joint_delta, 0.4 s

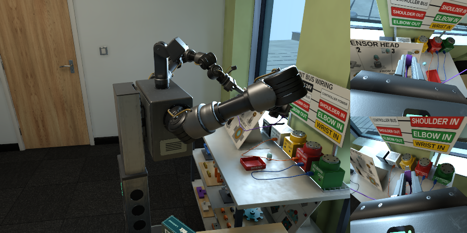R joints 132 40 -122 127 -40 -24 -33, 583 -172 1129, 74 35 -58, 42 -91 0, 16. L joints 122 46 -106 127 -52 -24 -36, 582 185 1129, 74 -35 -58, -42 -91 0, 16. Torso joints 697. Base. Camera -229 -1131 1601, 26 89 -38, 96 -29 -2

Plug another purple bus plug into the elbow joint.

R486501493500497487504484 L487428497467480473555484 B500500500
